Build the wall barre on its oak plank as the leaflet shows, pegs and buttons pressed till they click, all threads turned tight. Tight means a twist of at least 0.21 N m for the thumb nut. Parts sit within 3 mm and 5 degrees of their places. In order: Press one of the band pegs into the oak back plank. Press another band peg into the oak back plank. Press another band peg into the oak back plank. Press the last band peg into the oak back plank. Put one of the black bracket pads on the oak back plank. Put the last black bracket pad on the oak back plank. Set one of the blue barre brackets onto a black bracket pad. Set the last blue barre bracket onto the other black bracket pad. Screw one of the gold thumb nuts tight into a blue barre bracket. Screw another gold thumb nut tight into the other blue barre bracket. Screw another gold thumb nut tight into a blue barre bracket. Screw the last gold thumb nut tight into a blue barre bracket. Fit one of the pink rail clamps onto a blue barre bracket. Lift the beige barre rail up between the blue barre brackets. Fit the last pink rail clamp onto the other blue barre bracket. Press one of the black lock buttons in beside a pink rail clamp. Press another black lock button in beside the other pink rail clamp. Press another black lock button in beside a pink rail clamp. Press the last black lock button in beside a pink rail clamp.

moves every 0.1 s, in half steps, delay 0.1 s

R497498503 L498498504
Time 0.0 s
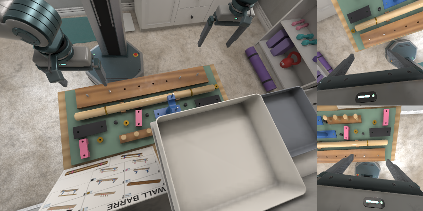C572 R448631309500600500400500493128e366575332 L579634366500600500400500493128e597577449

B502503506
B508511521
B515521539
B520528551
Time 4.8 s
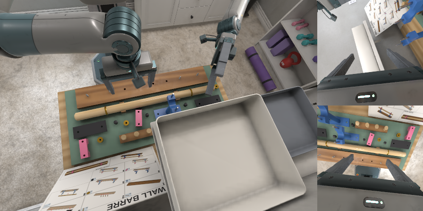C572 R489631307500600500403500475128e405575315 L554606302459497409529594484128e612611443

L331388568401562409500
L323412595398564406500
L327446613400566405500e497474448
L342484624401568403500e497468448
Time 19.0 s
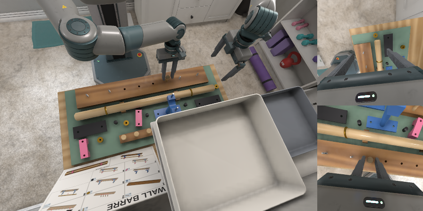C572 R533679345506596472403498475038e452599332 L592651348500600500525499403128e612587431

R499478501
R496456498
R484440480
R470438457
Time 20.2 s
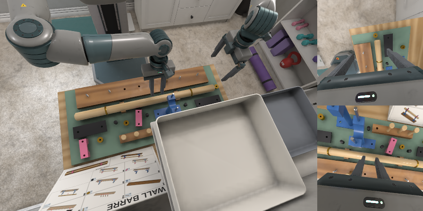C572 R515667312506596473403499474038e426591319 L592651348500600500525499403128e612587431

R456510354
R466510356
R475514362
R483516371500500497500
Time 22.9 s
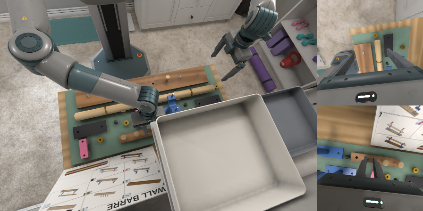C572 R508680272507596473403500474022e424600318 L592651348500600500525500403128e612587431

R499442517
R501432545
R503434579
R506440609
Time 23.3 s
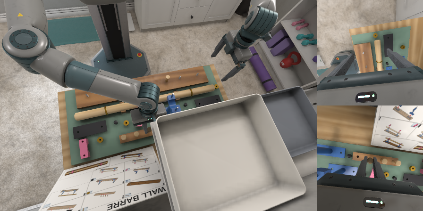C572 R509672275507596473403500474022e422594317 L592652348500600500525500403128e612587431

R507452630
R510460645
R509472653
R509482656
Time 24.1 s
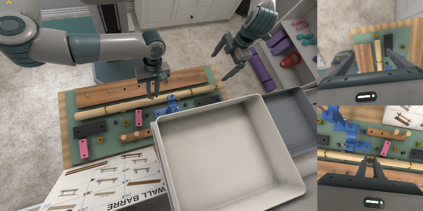C572 R512664318507596473403500474022e425588318 L592651348500600500525500403128e612587431

R510550622
R508548599
R505540572
R503524544
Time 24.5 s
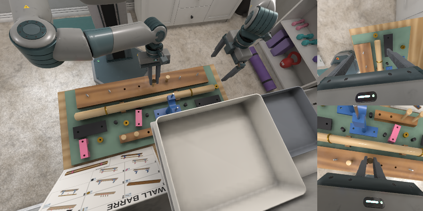C572 R514672336507596473403500475022e432594321 L592651348500600500525500403128e612587431

hold
hold
hold
hold
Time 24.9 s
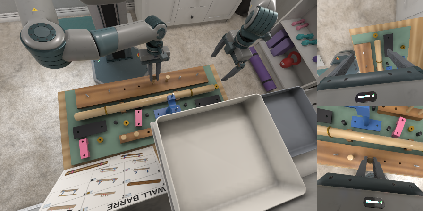C572 R514674340507596473403500474022e434595321 L592651348500600500525500403128e612587431

R497504503499500501500
R497508503497500503500
R497512503
R497512503
R499512501
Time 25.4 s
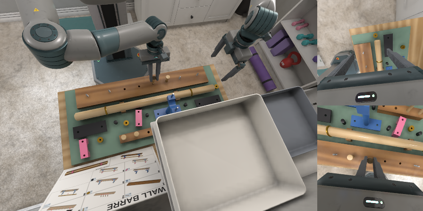C572 R514675340506596472403499474022e435596322 L592651348500600500525500403128e612587431

R499512501
hold
hold
hold
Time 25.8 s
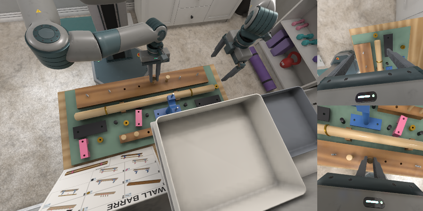C572 R514677340506596472403498474022e435597322 L592651348500600500525499403128e612587431

R497512500
R497520500
R497526500
R499524499
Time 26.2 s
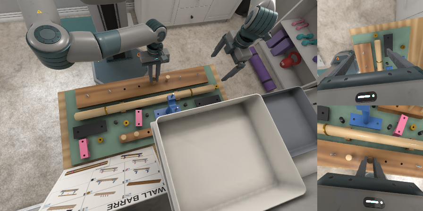C572 R514679340506596472403498474022e435598322 L592651348500600500525499403128e612587431

hold
hold
R499504501
R497496503
R497494503
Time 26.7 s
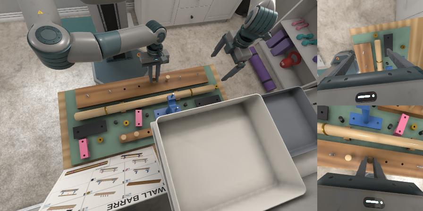C572 R514680340506596472403498474022e435598322 L592651348500600500525499403128e612588431

hold
hold
hold
R499494501499500499516
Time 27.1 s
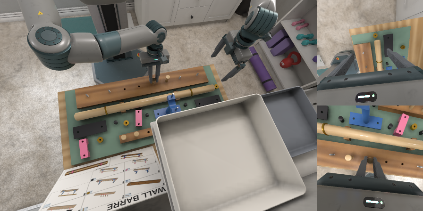C572 R514680340506596472403498474022e435598322 L592652348500600500525500403128e612588431

hold
R499494501
hold
R499486501
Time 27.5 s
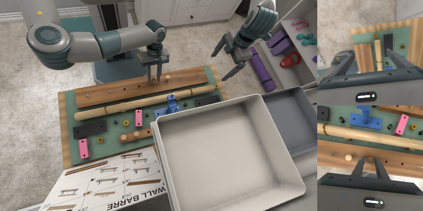C572 R514679340506596472403499474038e435598322 L592651348500600500525499403128e612587431

R499466501
R492446486501498501500
R483436456503496500500
R473444421504492502500
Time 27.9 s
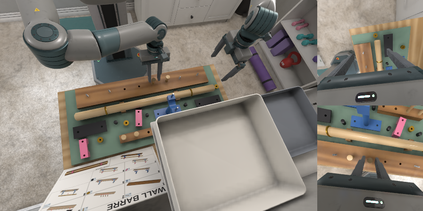C572 R513673338506596472404498474038e433594321 L592651348500600500525500403128e612587431

R464460388506490500500
R456480368507488502500
R454492357508486500500
R454500354510484502500
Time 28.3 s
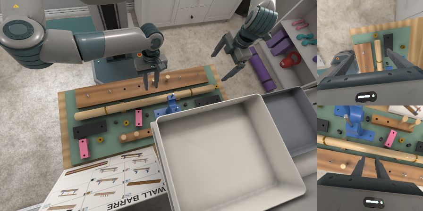C572 R508668320507597476405499468038e421591317 L592651348500600500525500403128e612587431

R454504354510484502500
R452508353508484503500
R452510353507484502500
R452512353507484502500
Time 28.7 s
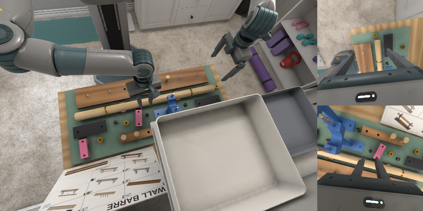C572 R502670297507598482408499460038e412592315 L592651348500600500525499403128e612587431

R452512353507484502500
R456514363506486503500
R463514381504488502500
R473512416
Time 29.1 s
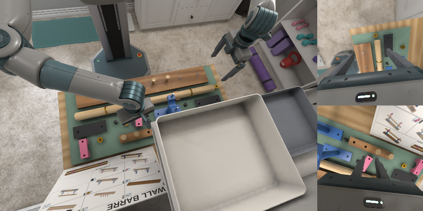C572 R495672275507599487412500453038e411595314 L592651348500600500525499403128e612588431

R485508451501494501500
hold
hold
hold
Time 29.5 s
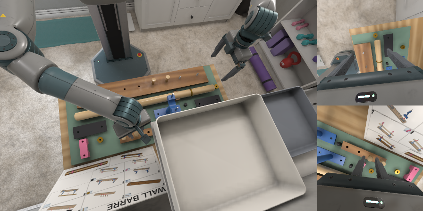C572 R494673269507599488413500451038e413596315 L592651348500600500525500403128e612588431

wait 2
R497512500
R497526500
R497536500
R499534501
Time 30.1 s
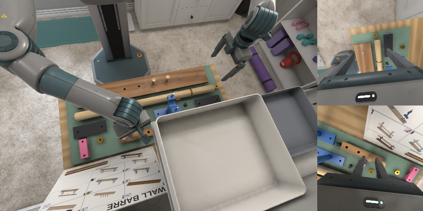C572 R494676269507599488413500451038e414598315 L592651348500600500525499403128e612588431

R497524503499500499500
hold
hold
hold
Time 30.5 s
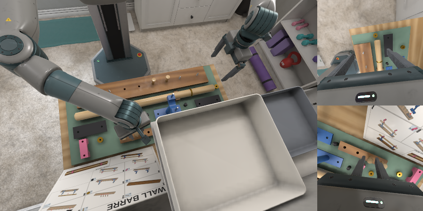C572 R494680269507599488413500451038e413600315 L592651348500600500525500403128e612587431

hold
R499498501500500500462
hold
hold
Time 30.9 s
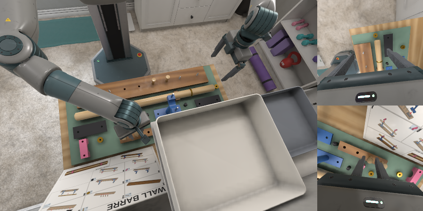C572 R494680269507599488413500451022e413600315 L592651348500600500525500403128e612588431

hold
R497494503
R497474503
R497450506
R498434530500504500500
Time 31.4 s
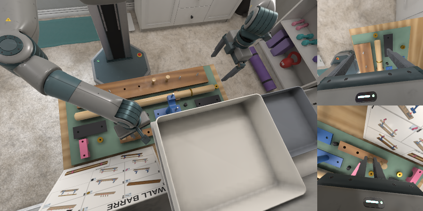C572 R494678269507599488413500451022e413598315 L592652348500600500525500403128e612588431

R497430561500506500500
R497436593500510500500
R496444619500512500500
R497456637501514499500
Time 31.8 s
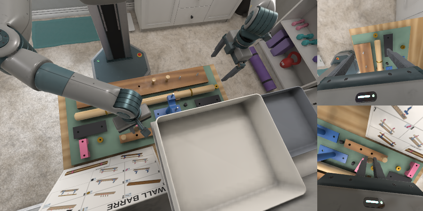C572 R494668277507599486411500454022e408592314 L592651348500600500525500403128e612588431

R498466650503514500500
R499480654503516500500
R499492657503516500500
R501508656501516501500
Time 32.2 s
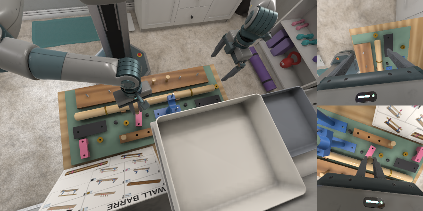C572 R494663299506599486408500461022e405588313 L592651348500600500525500403128e612588431

R501524653501516501500
R503538643501516501500
R502548630503516500500
R502550608501514499500
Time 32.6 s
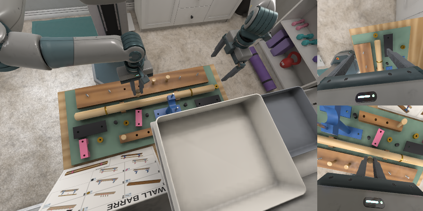C572 R494667322504599485405499469022e409590314 L592651348500600500525500403128e612588431

R502546586501512499500
R501532557
hold
hold
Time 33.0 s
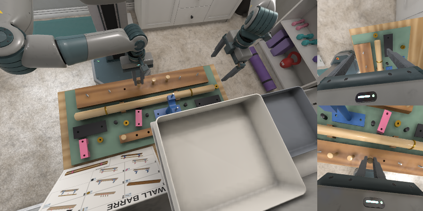C572 R494674334504599486403500475022e413594315 L592651348500600500525500403128e612588431

R497500506
hold
hold
R497504503499500501500
R497508503497500503500
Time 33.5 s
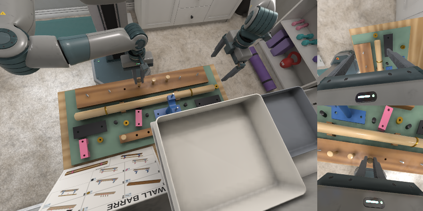C572 R494674335504599486403500475022e413595315 L592651348500600500525500403128e612588431

R497512503
R499512501
R497514500
R497514500
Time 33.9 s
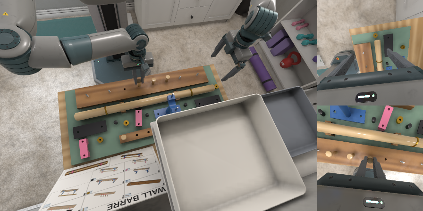C572 R494676336502599485403499475022e415596315 L592651348500600500525500403128e612588431

hold
R499504501500500500500
hold
hold
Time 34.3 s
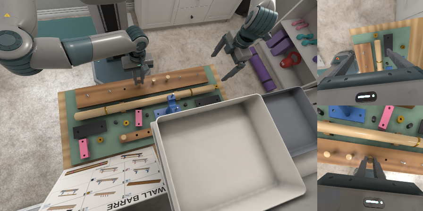C572 R494677335502599485403499475022e415596315 L592651348500600500525499403128e612587431

R499512501
R499520501
R499524501
R497522500
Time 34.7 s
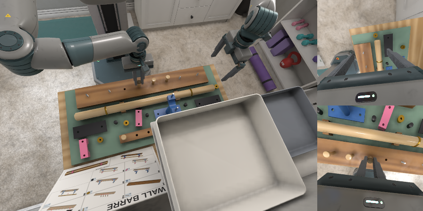C572 R494679335502599485403498475022e415597315 L592651348500600500525499403128e612587431

R499520501
hold
R499504501
R499496501
R499494501
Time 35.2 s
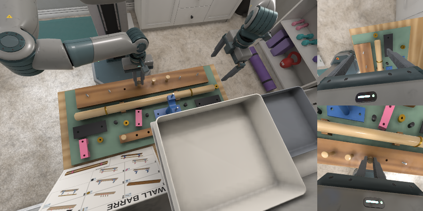C572 R494680335502599485403498475022e415598315 L592651348500600500525499403128e612588431

hold
hold
hold
R499494501500500500516 L499510482500500500460
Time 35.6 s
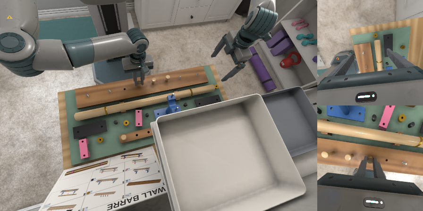C572 R494680335502599485403498475022e415598315 L592652348500600500525500403128e612588431

L501526460500500500460
L503546436500500500461
R499494501 L505560421
R499478501 L506570410
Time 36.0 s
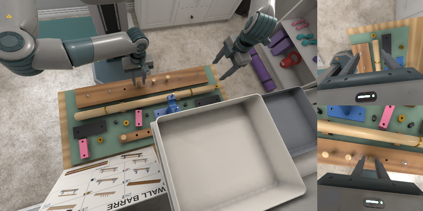C572 R494679335502599485403498475038e415597315 L592656342500600500525500403072e611589424

R497456497 L506576404
R492442474 L504580405
R486440442503500500500 L503584410
R477452406506500500500 L501588419
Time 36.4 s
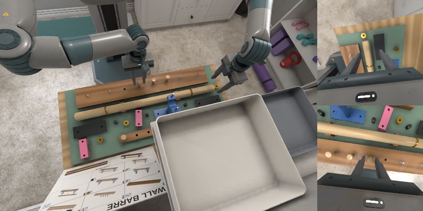C572 R494673334502599485403498475038e413593315 L594668327500600500525500403072e606594410

R470464377508500500500 L499590435
R463480362510500502500 L496588457
R461490356510500502500 L494578479e481532468
R458496353508500500500 L493554493
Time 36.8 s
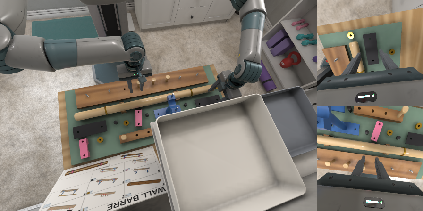C572 R490668315501599490403499475038e405591313 L594682318500600500525500403072e602600401

R458502353508500500500 L496530501500500500500
R457506351508500500500 L496510501
R459512352507500502500
R461516353506500500500
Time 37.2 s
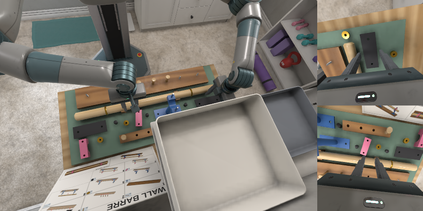C572 R485669293501600496403499475038e401593313 L593687317500600500525500403072e602601400

R463520359506500500500
R473522377
R480522403503500500500
R486516439
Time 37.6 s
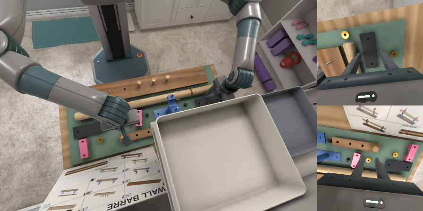C572 R480672271500600500403500475038e406596314 L593687317500600500525500403072e602601400

R492508469
hold
hold
hold
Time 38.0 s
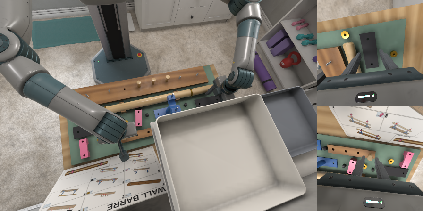C572 R479674265500600500403500475038e409597314 L593687317500600500525500403072e602601400

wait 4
R498498504
hold
hold
hold
R499512501 L499506501
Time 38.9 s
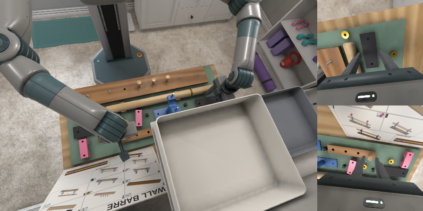C572 R479674265500600500403500475038e409597314 L593687317500600500525500403072e602601400

R499524501 L499516501499500499500
R499534501 L499522501
R497532503 L499520501
R497522503 L499514501
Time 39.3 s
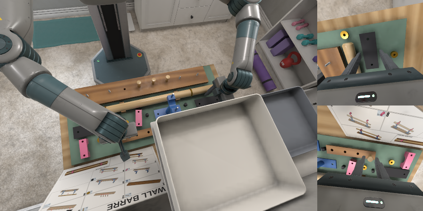C572 R479677265500600500403500475038e410599314 L593690317500600500525500403072e601603400

hold
hold
hold
hold
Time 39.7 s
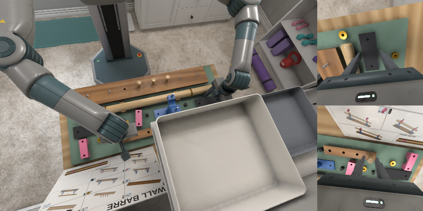C572 R479680265500600500403500475038e409600314 L594691317500600500525500403072e601603400

R497500500500500500462 L499496501500500500460
L497496503500500500460
R497498503 L497496503500500500460
R497498503 L499496501500500500490
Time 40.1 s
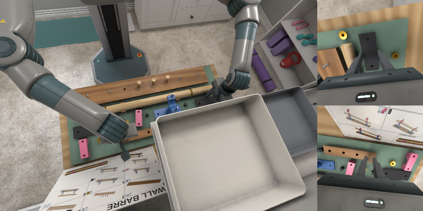C572 R479680265500600500403500475022e410600314 L593691317500600500525500403057e601603400

R497486503 L499480501500500500490
R497462503 L499452501500500500490
R497442517 L493422507
R494432544 L481406515
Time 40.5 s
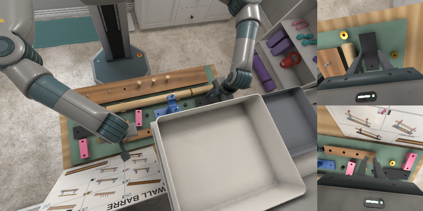C572 R479676265500600500403500475022e409598314 L594686317500600500525500403057e602601401

R493436578 L465406533
R491444604 L450422555
R489452626503500500500 L437442579
R490460641 L428464595
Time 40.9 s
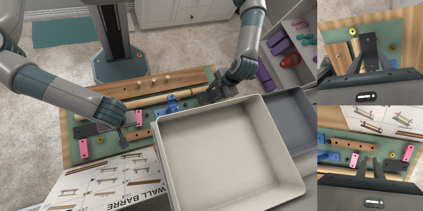C572 R478667278500600499403500475022e400593313 L587674323501600499525499403057e605596407

R490468650 L423482608
R488480657 L419498615e523496563
R487496655 L421512615
R487512652e483504499 L424522612
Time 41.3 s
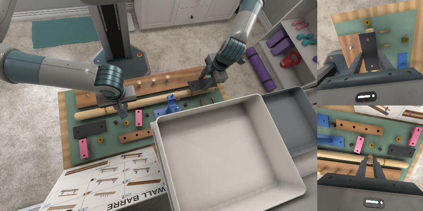C572 R477663301500600499403500475022e392590312 L576672340501600499525499403057e609595418

R488528645e496510498 L433534598
R490542636 L447542580
R493550619 L461540555
R494550599 L476528533
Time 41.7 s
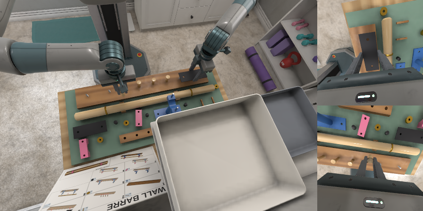C572 R475668322500600499403500475022e391592312 L567678353500600500525500403057e611597424

R495542573
R497524544500500500500
hold
hold
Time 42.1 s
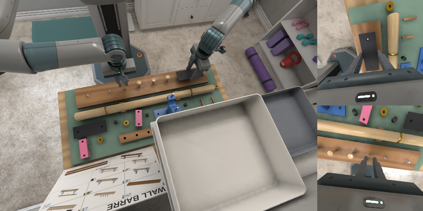C572 R475674331500600500403500475022e393595312 L565680354500600500525500403057e611598425

R497500503
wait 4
R497500500
hold
hold
R499504501500500497500
R497508503
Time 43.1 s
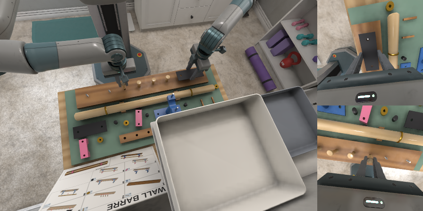C572 R475674331500600500403500475022e393596312 L566680354500600500525500403057e611598425

R497510503
R497512503
R499512501
R499514501
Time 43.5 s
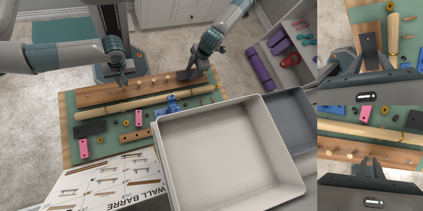C572 R475676331501600500403501475022e392597313 L565680354500600500525500403057e611598425

R499510501499500499500
hold
hold
hold
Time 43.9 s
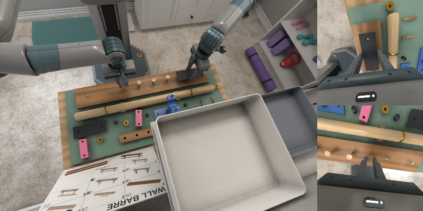C572 R475677331501600499403501475022e392598313 L565680355500600500525500403057e611598425

R499512501
R499520501
R499524501
R499524501
